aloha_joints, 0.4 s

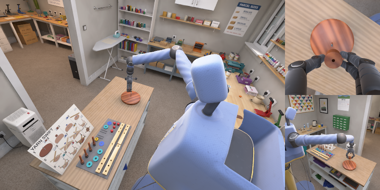R joints 105 45 -125 86 -67 12 -4, 840 -435 157, 0 0 -100, -70 71 0, 40, tips 0 -32 176, 15 31 178, -15 31 178. Torso joints 843. Base. Camera 89 475 1093, 40 -65 -65, -78 -61 13
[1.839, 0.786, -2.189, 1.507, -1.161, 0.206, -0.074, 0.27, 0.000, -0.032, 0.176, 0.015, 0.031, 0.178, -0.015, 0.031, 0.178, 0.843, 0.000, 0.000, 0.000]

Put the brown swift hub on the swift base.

[1.834, 0.806, -2.192, 1.510, -1.157, 0.209, -0.090, 0.17, 0.000, -0.012, 0.170, 0.015, 0.016, 0.173, -0.015, 0.015, 0.174, 0.843, 0.000, 0.000, 0.000]
